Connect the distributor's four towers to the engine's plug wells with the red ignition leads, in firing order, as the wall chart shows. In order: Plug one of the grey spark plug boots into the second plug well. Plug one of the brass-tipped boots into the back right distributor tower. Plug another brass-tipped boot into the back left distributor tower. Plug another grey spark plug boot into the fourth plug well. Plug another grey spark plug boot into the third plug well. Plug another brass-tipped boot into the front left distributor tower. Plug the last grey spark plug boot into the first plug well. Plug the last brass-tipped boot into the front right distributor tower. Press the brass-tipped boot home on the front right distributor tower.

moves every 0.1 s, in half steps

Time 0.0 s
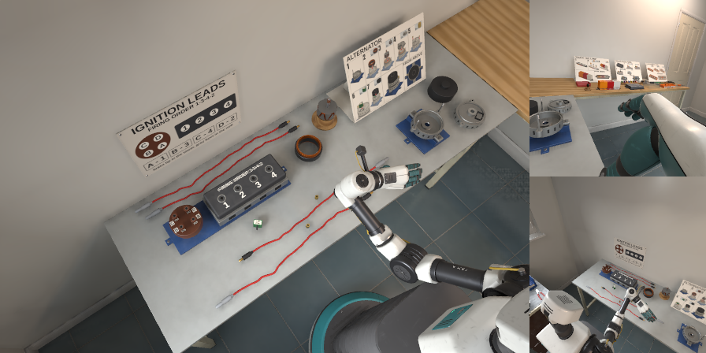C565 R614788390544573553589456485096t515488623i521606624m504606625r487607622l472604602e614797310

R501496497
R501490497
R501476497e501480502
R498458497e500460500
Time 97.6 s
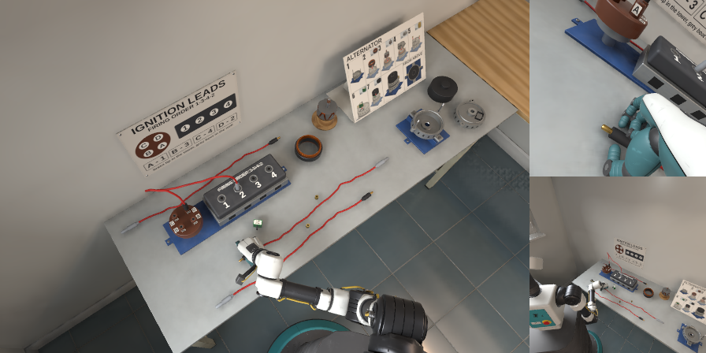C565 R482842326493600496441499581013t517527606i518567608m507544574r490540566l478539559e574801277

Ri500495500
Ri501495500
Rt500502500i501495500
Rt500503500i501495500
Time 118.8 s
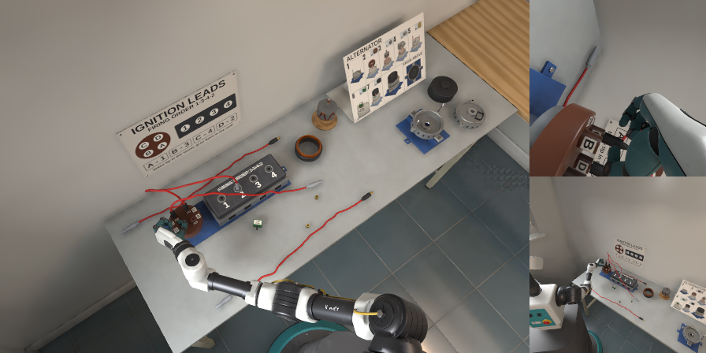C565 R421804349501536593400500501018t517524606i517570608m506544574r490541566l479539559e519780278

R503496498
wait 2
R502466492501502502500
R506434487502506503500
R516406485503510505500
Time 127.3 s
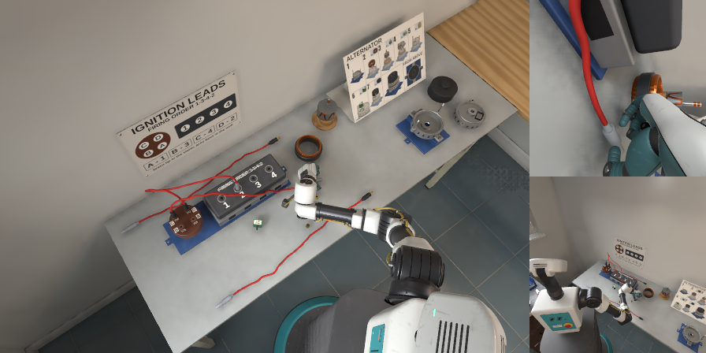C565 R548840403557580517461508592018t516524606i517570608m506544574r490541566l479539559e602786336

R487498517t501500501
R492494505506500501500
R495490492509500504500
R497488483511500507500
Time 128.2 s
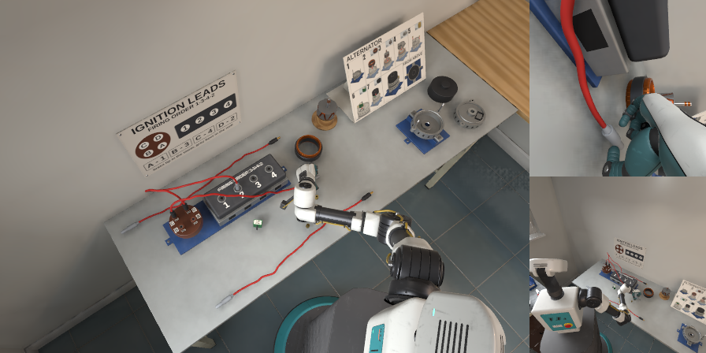C565 R547838403554581523461500592018t517523607i517570608m506544574r490541566l479539559e602788335

hold
hold
R500496500
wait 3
R500502496502490499500
R499506491503482498500
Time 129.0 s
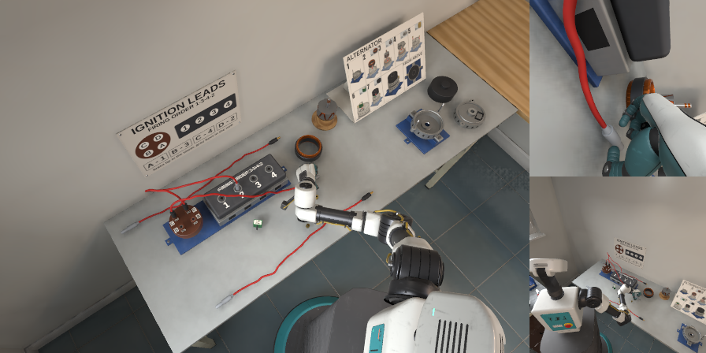C565 R547839403554580525457500590018t517523607i517570608m506544574r490541566l479539559e603788335

R499510491502482496500
R497508492
R498506497500496500500
hold
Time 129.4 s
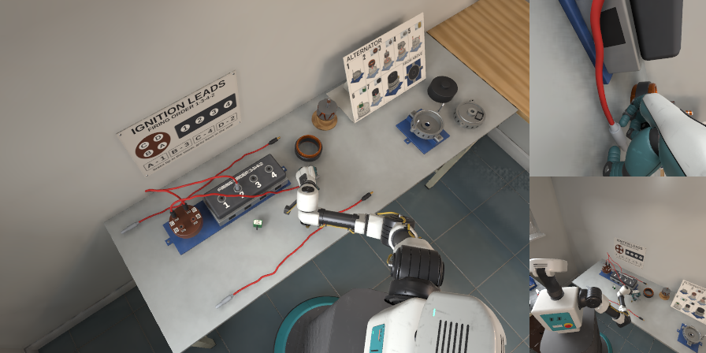C565 R546840402553580530452500587018t516524606i517570608m506544574r490541566l479539559e605788333

hold
Rt501505500i501495500
hold
hold
Ri501495500
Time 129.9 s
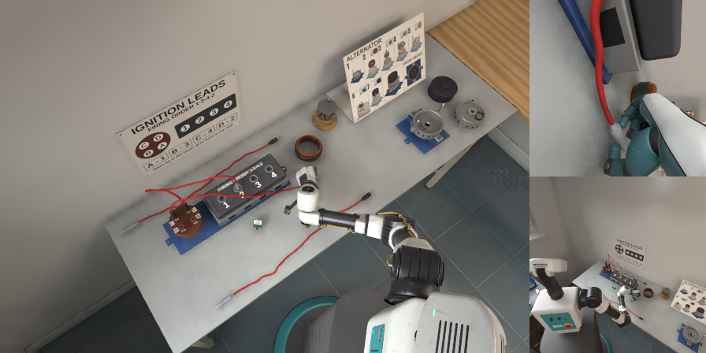C565 R546840402552580530451499587012t517528606i518566607m506544574r490541566l479539559e605788333

R501500497
Rt500502500i500495500
Rt500503500i500496501
Ri500496501
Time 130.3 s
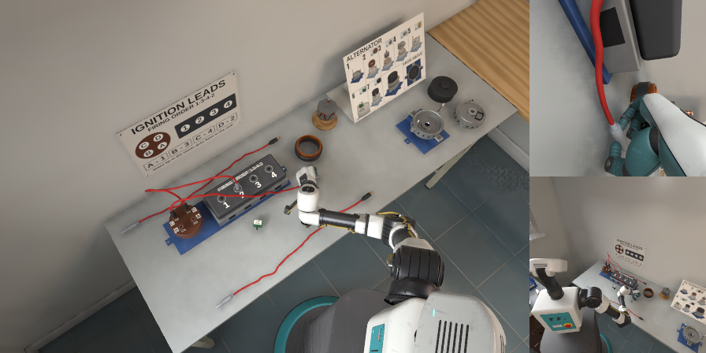C565 R546840402552580530451499587007t517530606i518561607m506544574r490541566l479539559e605788333

Rt501503500i501496500
Rt501499500i500499500
Rt501506497i501494497m500500499r500500499l500501499
Rt501513494i502488493m500500497r500500497l501500498
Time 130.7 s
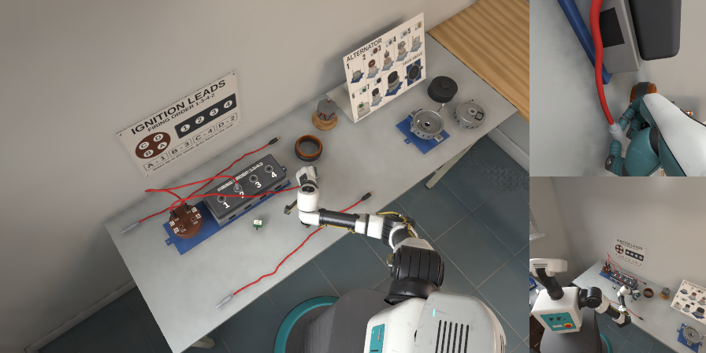C565 R546840402552580530451499587005t517531606i518560607m506544574r490541566l479539559e605788333

Rt502518491i503484490l501500497
Rt502516492m500500497r500500497l501501497
Rt502517491i503483490m500500497r500500497l501500497
Rm500500497r500500497l500500498
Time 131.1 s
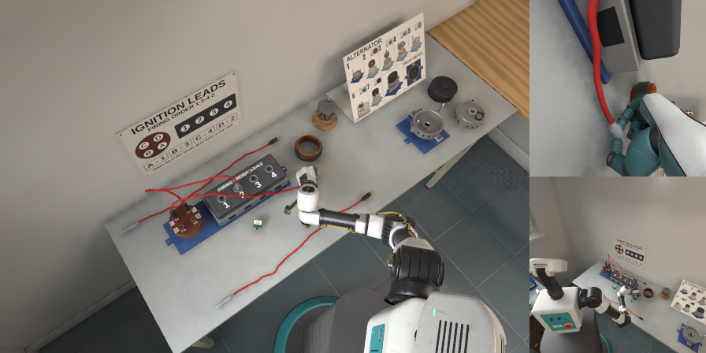C565 R547840402552580530451499587001t518535605i520558607m506544570r490541562l479540556e605788333

Rm500500497r500500497l500500498
Rm500500497r500500497l500500498
R499492498
R500478500500502500500i502483490m500500497r500501498l500501498
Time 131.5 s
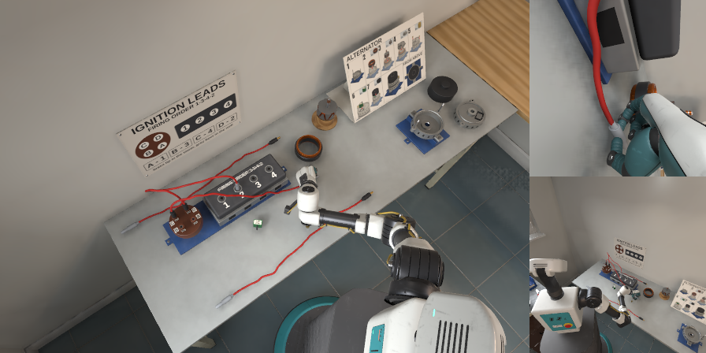C565 R547840402552580530451499587000t518536605i520558607m506544566r491540559l479539553e605788334

R499454503502504506500t502513493i502485491m500500497r499501498
R499434503503506512500t501509495i501489494
R499430498503510519500t501506497i501492496m500501498r499501498l500501499
R497438492504514528500
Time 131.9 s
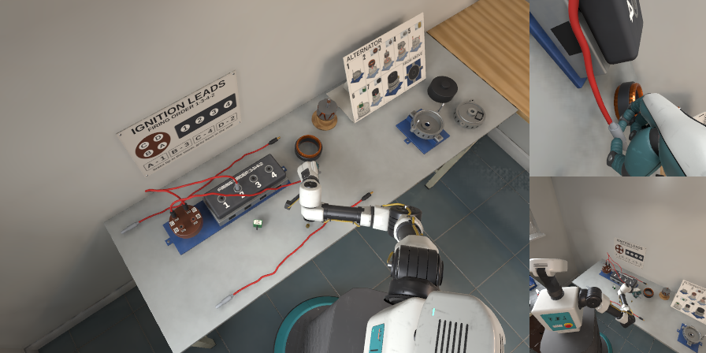C565 R546830403547583529455495589001t518535606i519557608m506544563r490541557l478541552e610781340

R495454489502518534500r500502499l500501499
R493470485501518535500i501493496
R490482485501518535500
R490490485501518535500
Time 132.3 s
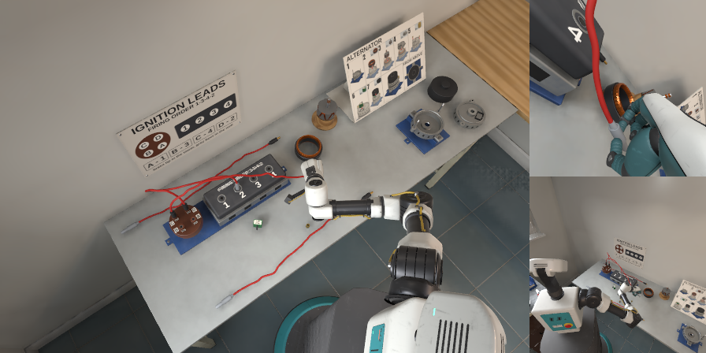C565 R545824401530592526468484594002t518534606i518557608m506545562r490543556l478542551e617772347

R491494486499518536500
R490492488499518536500
R488490489497518537500
R483488492497516537500
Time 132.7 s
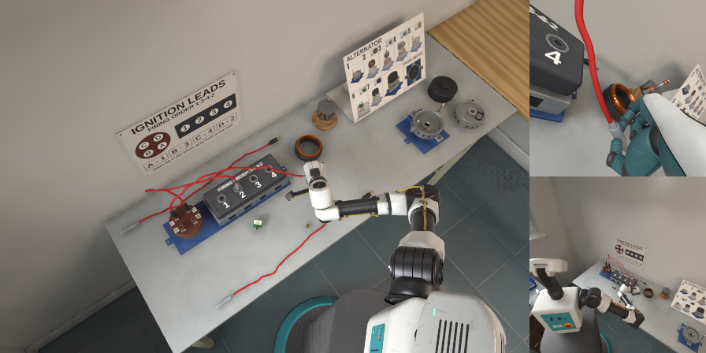C565 R542823398509597523485479597002t518534606i518558608m506545562r490543556l478542551e620766350

R479484497499514536500
R476480499500512538500
R472476501501512539500
R467470504501508539500
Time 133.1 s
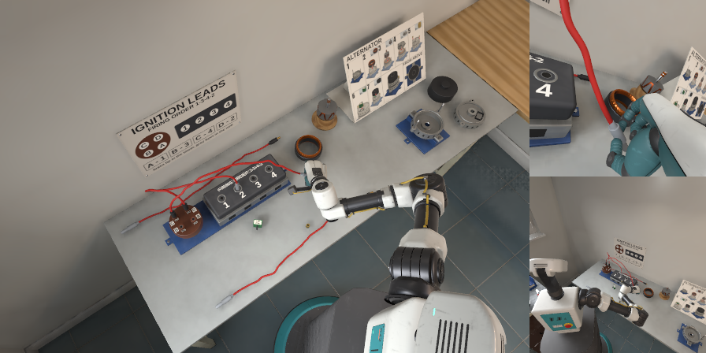C565 R537820398487596523499477597002t518534606i518558608m506545562r490543556l478542551e622758355

R458466505501506539500
R451460505501502539500
R447458505501500539500
R439454505501494539500
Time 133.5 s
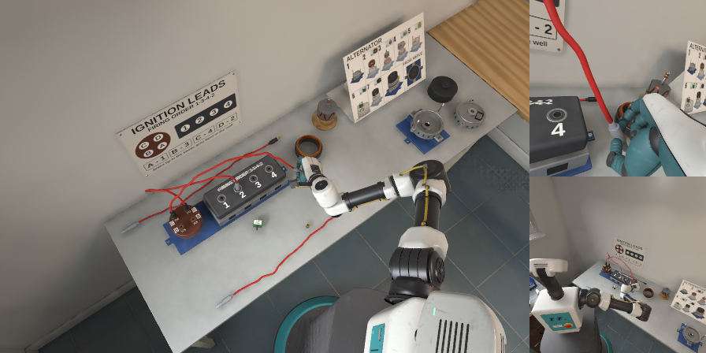C565 R528813400462589524508477597002t518534606i518558608m506545562r490543556l478542551e620748360

R438454506500494540500
R438456506497494540500
R444464512492496540500
R451472519490500540500
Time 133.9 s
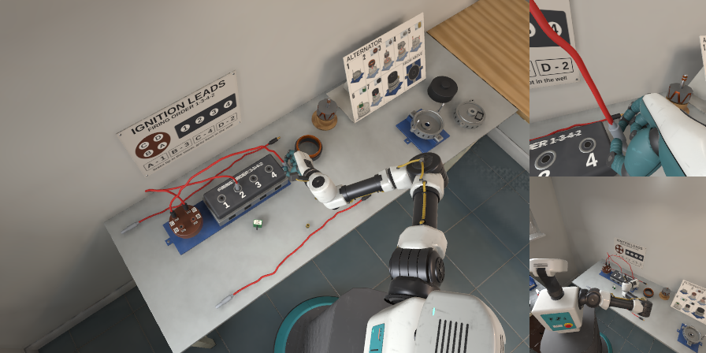C565 R516805402439576521510481598002t518534606i518558608m506545562r490543556l478542551e617745363

R456488523486504537500t501508496i502490494
R457506518483506532500t501510495i502489493
R455522504484506527500t501512494i503487492
R453526489487504520500t501514493i503486491
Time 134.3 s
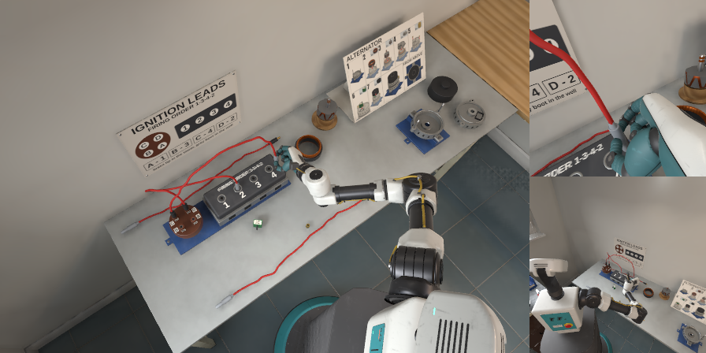C565 R507804405424563516516494599002t518534606i518557608m506545562r490543556l478542551e616764354

R459522483490502514500t502516491i504484489
R476510489t502515492i503485490
Rt501510495i502489493
R501498497t501506497i502492495
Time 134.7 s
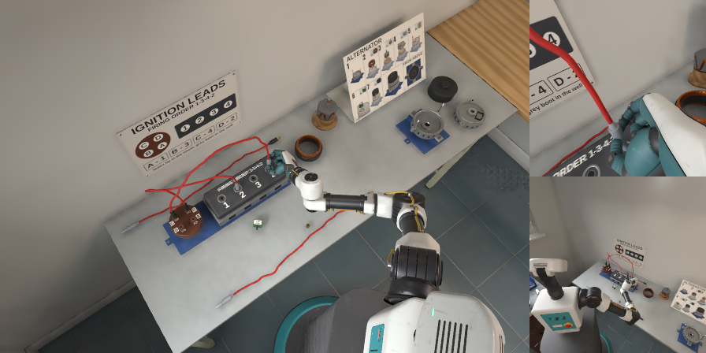C565 R501808403420559514517500599002t517534606i518558608m506545562r490543556l478542551e611775347

hold
hold
hold
hold
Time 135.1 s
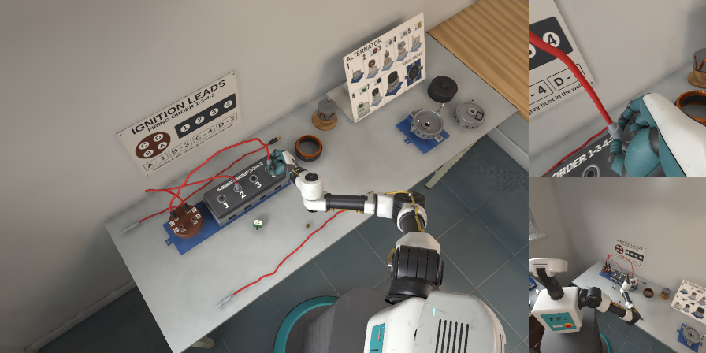C565 R501808403420559514517500599003t517533606i519559608m506545562r490543556l478542551e611775347

hold
hold
hold
R497502499
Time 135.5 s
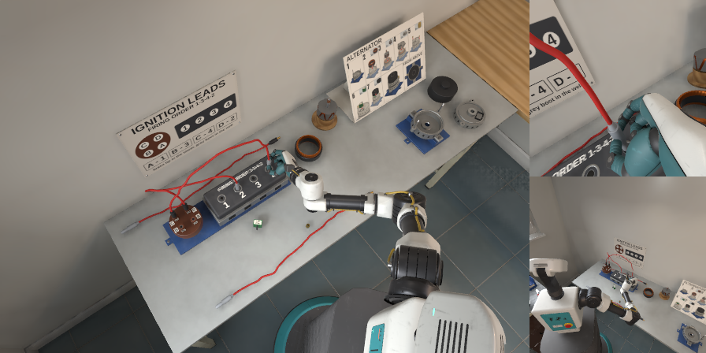C565 R501808403420559514517500599004t517533606i519559608m506545562r490543556l478542551e611775347

R496506500
R496508500
R497508502
R497510502
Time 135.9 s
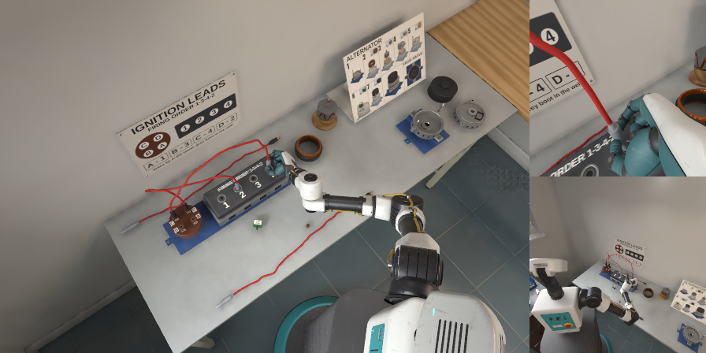C565 R501810404420559514517500599004t517533606i519559608m506545562r490543556l478542551e610777345

R497510502
R497508502
R500504500
R502502499
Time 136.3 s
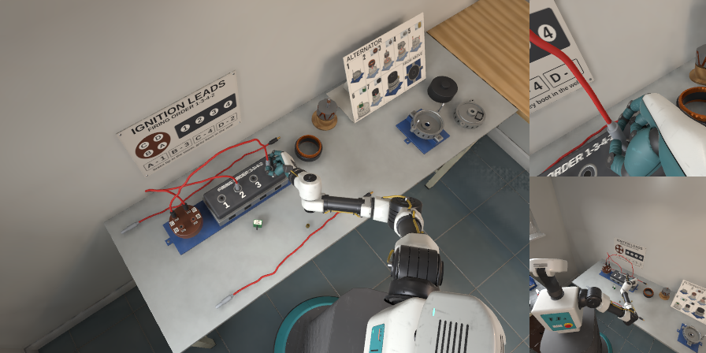C565 R501812404420559514517500599004t518533606i519559608m506545562r490543556l478542551e609778344

R503502498
hold
hold
hold
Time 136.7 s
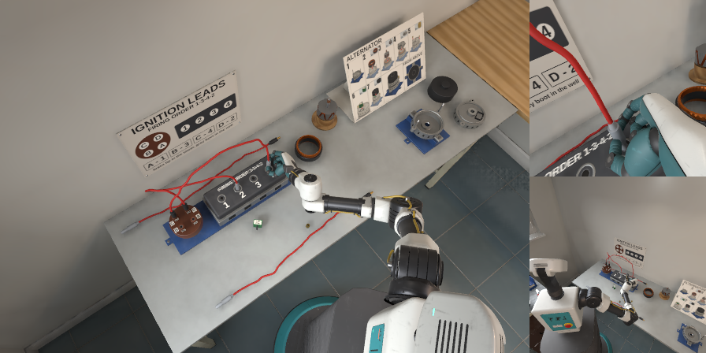C565 R501812404420559514517500599004t518533606i519559608m506545562r490543556l478542551e609778344

R499498498498500485500
R499500498495500470500t501509496i501490494
R497500499494500461500
R499502498494500461500i501489494
